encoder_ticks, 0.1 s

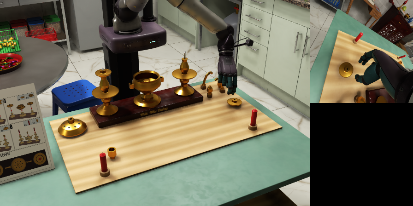R joints -7 60 45 91 86 -63 -62, 555 273 91, -1 0 -100, 93 -38 -1, 41, tips 15 19 124, 24 75 126, 6 74 125, -10 40 66, -21 39 59. Torso joints 728. Base. Camera 1680 -517 809, -80 32 -50, 39 92 -3
1963,2730,2562,3088,3028,1336,1345,41,15,19,124,24,75,126,6,74,125,-10,40,66,-21,39,59,728,0,0,2048

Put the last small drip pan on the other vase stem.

1917,2783,2544,3031,3008,1335,1360,41,15,19,124,24,75,126,6,74,125,-10,40,66,-21,39,59,728,0,0,2048
